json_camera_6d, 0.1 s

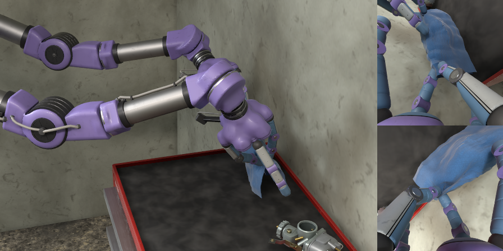R 179 76 1513, 41 61 68, 85 -53 -5, 1, tips 0 -11 180, 121 0 174, -1 10 180, -121 0 174. L 139 -33 1697, 49 77 -41, -85 53 -1, 0, tips 0 7 182, 118 0 176, 1 -12 183, -118 0 176. Camera 905, 0 -88 -47
{"right": {"position": [0.179, 0.076, 1.513], "rotation": [-0.328, -0.593, 0.735, 0.849, -0.526, -0.045], "gripper": 0.001, "thumb": [0.000, -0.011, 0.180], "index": [0.121, 0.000, 0.174], "middle": [-0.001, 0.010, 0.180], "ring": [-0.121, 0.000, 0.174]}, "left": {"position": [0.139, -0.033, 1.697], "rotation": [-0.209, -0.356, -0.911, -0.847, 0.532, -0.014], "gripper": 0.000, "thumb": [0.000, 0.007, 0.182], "index": [0.118, 0.000, 0.176], "middle": [0.001, -0.012, 0.183], "ring": [-0.118, 0.000, 0.176]}}

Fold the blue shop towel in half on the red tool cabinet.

{"right": {"position": [0.165, 0.086, 1.514], "rotation": [-0.316, -0.594, 0.740, 0.826, -0.556, -0.094], "gripper": 0.000, "thumb": [0.000, -0.003, 0.176], "index": [0.121, 0.000, 0.174], "middle": [0.000, 0.000, 0.174], "ring": [-0.122, 0.000, 0.174]}, "left": {"position": [0.126, -0.025, 1.699], "rotation": [-0.233, -0.373, -0.898, -0.858, 0.514, 0.010], "gripper": 0.000, "thumb": [0.000, -0.006, 0.176], "index": [0.118, 0.000, 0.176], "middle": [0.000, 0.005, 0.175], "ring": [-0.118, 0.000, 0.176]}}
